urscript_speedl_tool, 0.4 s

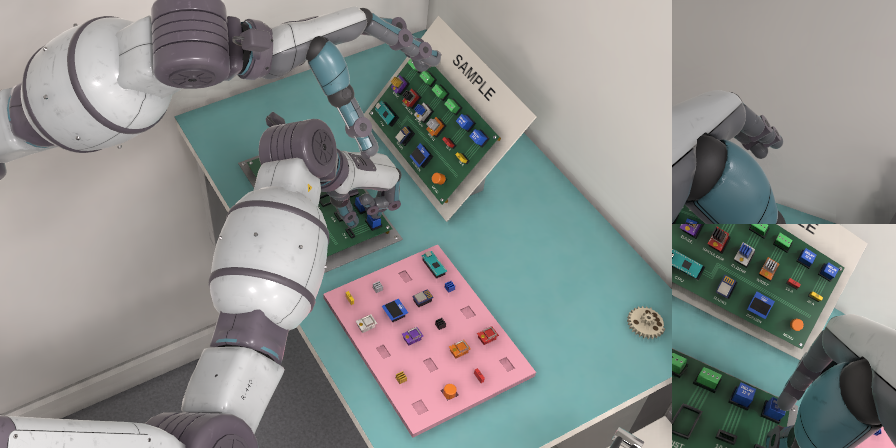R 48 1110 943, 0 100 4, 92 -1 38, 9, tips 21 38 154, 23 80 155, 9 55 93. L 72 723 792, 70 66 -26, -51 21 -84, 119, tips 21 14 152, 30 -130 154, 6 -130 154. Base. Camera 1988, 0 77 64, 100 0 0

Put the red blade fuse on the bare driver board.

speedl(in_tool([-0.001, 0.000, 0.000, 0.00, 0.00, 0.00]), a=5) # right
rq_move(237) # right
set_thumb([0.000, 0.000, 0.000]) # right
set_index([0.001, -0.005, -0.002]) # right
set_middle([0.000, 0.000, 0.000]) # right
speedl(in_tool([0.000, 0.000, 0.000, 0.00, 0.00, 0.00]), a=5) # left
rq_move(0) # left
set_thumb([0.000, 0.000, 0.000]) # left
set_index([0.000, 0.000, 0.000]) # left
set_middle([0.000, 0.000, 0.000]) # left
set_base([0.000, 0.000, 0.000])
